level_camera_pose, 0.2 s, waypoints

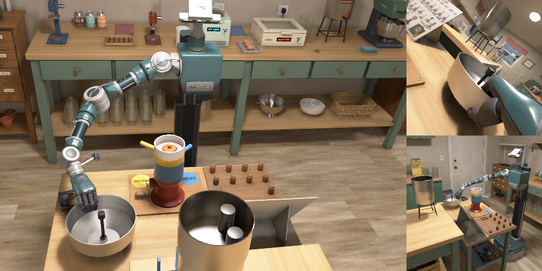R -347 1129 1121, 23 92 -31, 55 -39 -74, 0, tips 16 39 124, 20 53 125, 5 51 124, -12 52 122, -28 65 109. Base. Camera 1209, 4 56 83, 100 -8 0
R413782530523592469555461426000t500500500i500500500m500500500r500500500l500500500 B500500500

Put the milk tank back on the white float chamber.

R413780530523592468555461426000t502523490i500489496m500498499r501495498
